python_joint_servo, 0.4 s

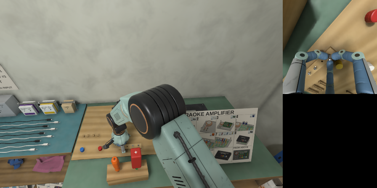R joints -33 51 88 -5 37 21, 453 312 22, -1 0 -100, 96 29 -1, 12, tips 0 -14 133, 11 7 133, -13 8 134. Torso joints 301. Base. Camera 55 208 762, 75 -1 -66, -2 -100 0
arm.servo_j([-0.581, 0.883, 1.540, -0.095, 0.639, 0.361])
arm.gripper.move(0.012)
arm.move_thumb(0.000, -0.014, 0.133)
arm.move_index(0.011, 0.007, 0.133)
arm.move_middle(-0.013, 0.008, 0.134)
torso.move(0.301)
base.move(0.000, 0.000, 0.000)

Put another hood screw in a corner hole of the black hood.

arm.servo_j([-0.588, 0.883, 1.544, -0.096, 0.636, 0.368])
arm.gripper.move(0.011)
arm.move_index(0.012, 0.007, 0.133)
arm.move_middle(-0.011, 0.006, 0.132)
